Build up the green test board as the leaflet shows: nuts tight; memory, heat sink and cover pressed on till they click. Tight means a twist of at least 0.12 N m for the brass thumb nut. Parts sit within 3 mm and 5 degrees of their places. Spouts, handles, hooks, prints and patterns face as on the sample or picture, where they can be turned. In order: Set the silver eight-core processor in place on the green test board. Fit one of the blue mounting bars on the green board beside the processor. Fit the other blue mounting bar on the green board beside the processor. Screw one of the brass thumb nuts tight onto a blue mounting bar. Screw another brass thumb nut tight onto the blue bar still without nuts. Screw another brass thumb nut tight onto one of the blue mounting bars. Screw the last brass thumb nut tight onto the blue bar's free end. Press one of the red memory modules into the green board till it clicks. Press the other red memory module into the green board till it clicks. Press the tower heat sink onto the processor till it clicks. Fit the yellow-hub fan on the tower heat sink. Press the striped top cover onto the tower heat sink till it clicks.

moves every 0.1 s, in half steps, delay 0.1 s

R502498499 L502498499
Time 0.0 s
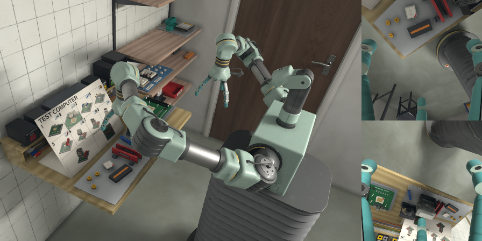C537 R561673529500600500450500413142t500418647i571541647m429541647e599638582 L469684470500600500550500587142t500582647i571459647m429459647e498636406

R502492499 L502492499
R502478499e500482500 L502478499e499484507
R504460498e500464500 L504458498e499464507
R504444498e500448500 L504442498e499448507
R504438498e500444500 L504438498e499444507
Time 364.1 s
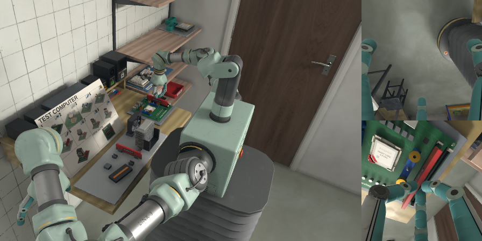C537 R497736616502600503542496591007t500484645i509503646m491503646e554655581 L436679371500600500510500599142t500582647i571459647m429459647e473643316

Rt500501501i504504501m495504500
R502494499500500500500t500503501
R502498499t500502501
Rm500501500
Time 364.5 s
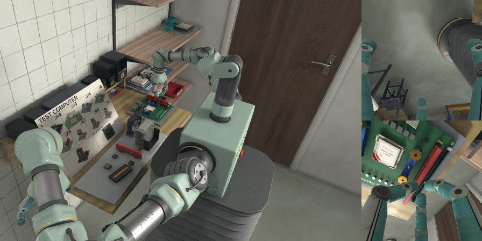C537 R497734616502600502542497591013t500486646i513506646m486507646e554654581 L436679371500600500510500599142t500582647i571459647m429459647e473643316

Rt500498500i501501500m499501500
R501488497500502500500t500491500i507505500m493505500
R500474496500504500500
R495464481500518500500m495503500
R485466461501540502500
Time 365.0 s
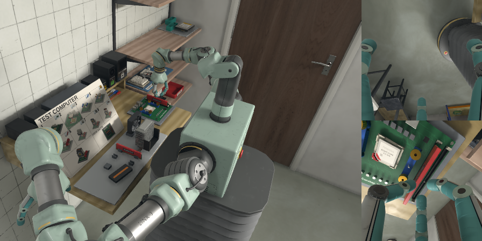C537 R497732616502600502543497590028t500478647i519510646m481511646e555652581 L436679371500600500510500599142t500582647i571459647m429459647e473643316

R476470437503564501500
R466470417501588502500
R460468402501602502500
R455468395501612502500
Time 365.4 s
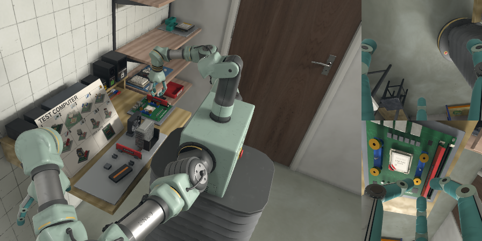C537 R492727606502600502573497569030t500477647i520511647m480511646e555650581 L436679371500600500510500599142t500582647i571459647m429459647e473643316

R454470391501616502500
R453474389503618501500
R455480389501618502500
R455484389501620502500
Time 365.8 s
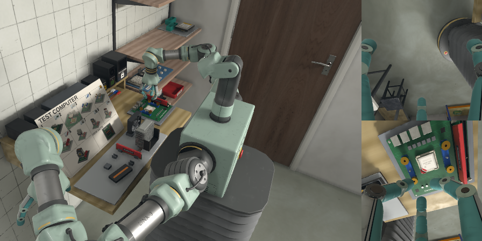C537 R484723588502600502599497511030t500477647i520511647m480511646e551649580 L436679371500600500510500599142t500582647i571459647m429459647e473643316

R455488389501620502500e446498489
R455492389500620500500
R455492389500618500500
R453492389500618500500
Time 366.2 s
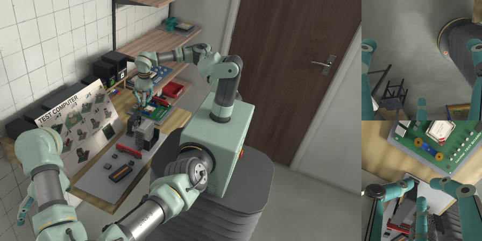C537 R478721572502600501589498454030t500477647i520511647m480511646e545649579 L436679371500600500510500599142t500582647i571459647m429459647e473643316

R454492391503618501500
R456492391502620499500
R456492391502620499500
R456494392500618500500
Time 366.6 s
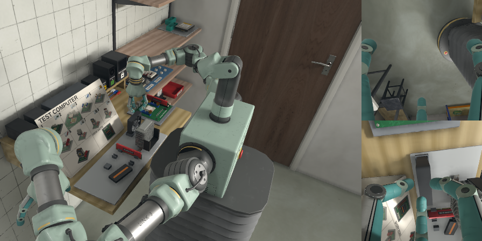C537 R469720552503600500534499406030t500477647i520511647m480511646e532651575 L436679371500600500510500599142t500582647i571459647m429459647e473643316

R459500400500608500500
R464510413500596500500
R474520433500574500500
R483530455500550500500
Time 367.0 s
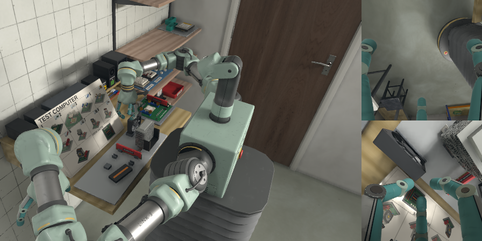C537 R462721536503600499476500403030t500477647i520511647m480511646e521655570 L436679371500600500510500599142t500582647i571459647m429459647e473643316

R491526478501528502500
R498518490
hold
hold
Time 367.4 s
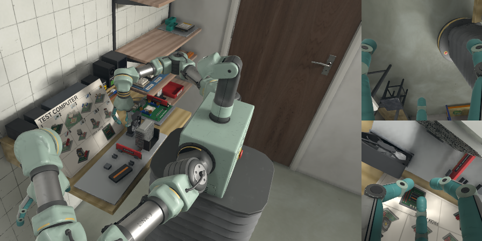C537 R460725532502600499460500408030t500477647i520511647m480511646e519659568 L436679371500600500510500599142t500582647i571459647m429459647e473643316

hold
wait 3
R504498505
hold
hold
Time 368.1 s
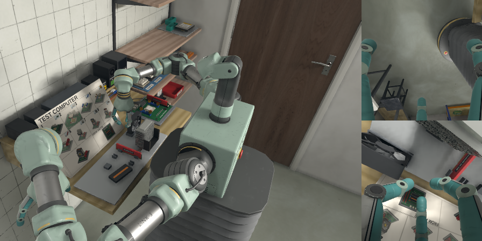C537 R460725532502600499460500408030t500477647i520511647m480511646e519659569 L436679371500600500510500599142t500582647i571459647m429459647e473643316

hold
hold
R504484499
R505470490
R515468460
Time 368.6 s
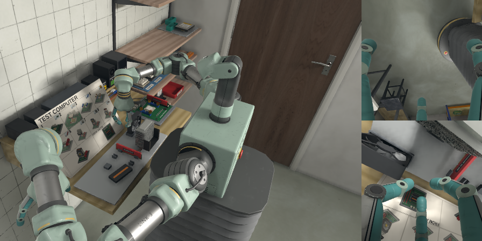C537 R460724532502600499460500408030t500477647i520511647m480511646e519658569 L436679371500600500510500599142t500582647i571459647m429459647e473643316

R523478427
R528502401
R531526392
R531550396499500498500
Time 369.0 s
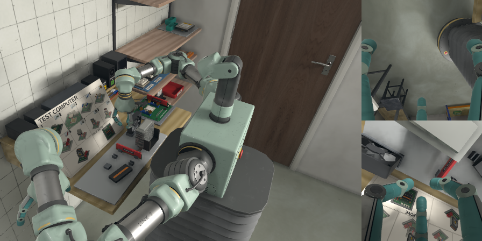C537 R463722520502600499460500408030t500477647i520511647m480511646e515658566 L436679371500600500510500599142t500582647i571459647m429459647e473643316

R527564408
R522564434
R515554460
R508534482
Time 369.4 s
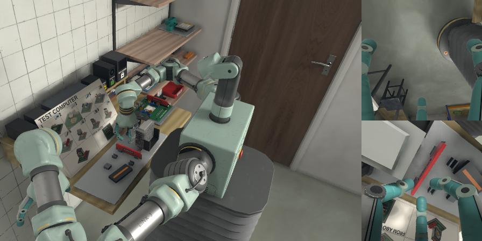C537 R467732506503600499460501408030t500477647i520511647m480511646e509667561 L436679371500600500510500599142t500582647i571459647m429459647e473643316

hold
R504504499
hold
hold
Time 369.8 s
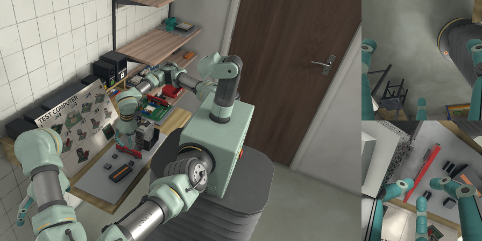C537 R467735505503600499460500408030t500477647i520511647m480511646e509668560 L436679371500600500510500599142t500582647i571459647m429459647e473643316

hold
R503514501
R503528501
R503536501
R503532501e498516494
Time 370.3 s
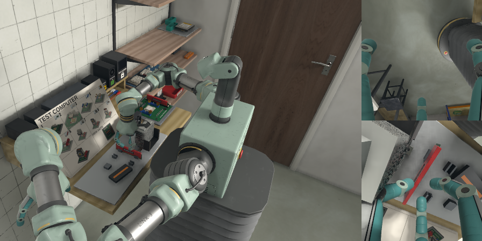C537 R467738505503600499460500408030t500477647i520511647m480511646e509671560 L436679371500600500510500599142t500582647i571459647m429459647e473643316

R503522501
hold
hold
hold
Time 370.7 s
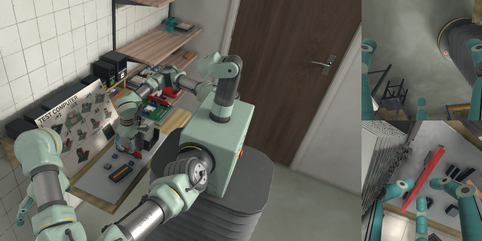C537 R467742505503600499460500408030t500477647i520511647m480511646e509672560 L436679371500600500510500599142t500582647i571459647m429459647e473643316

hold
Ri490495500m510495500
hold
Ri490494499m510495499
Ri489494497m510494497
